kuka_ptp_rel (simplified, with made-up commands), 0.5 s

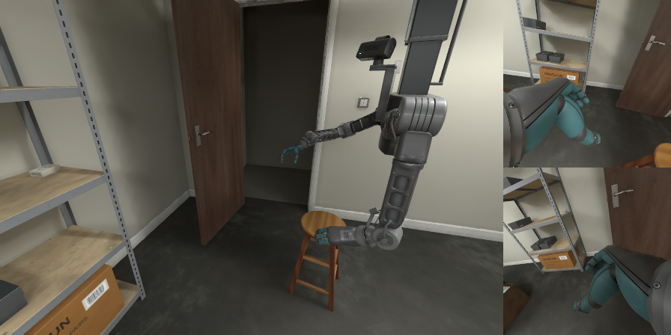R joints 53 32 -72 101 -140 36 -96, 551 68 920, -7 75 -66, 100 9 0, 66, tips 15 6 125, 21 88 126, 4 88 125, -12 88 122. L joints 0 111 -89 106 76 59 59, 217 554 828, 39 -57 -73, -87 -48 -9, 66, tips 15 -6 124, 21 -87 125, 4 -88 125, -13 -88 122. Torso joints 336. Base. Camera 160 1288 1397, 44 -81 -38, -88 -47 -1

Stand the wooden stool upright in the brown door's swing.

R: PTP_REL {A1 -0.12, A2 -0.05, A3 0.03, A4 -0.02, A5 -0.12, A6 -0.01, A7 0.01}
R: GRIP(66.4)
L: PTP_REL {A1 -0.05, A2 -0.07, A3 0.01, A4 -0.02, A5 0.04, A6 0.02, A7 -0.06}
L: GRIP(66.3)
SET_torso({t1 -43.5})
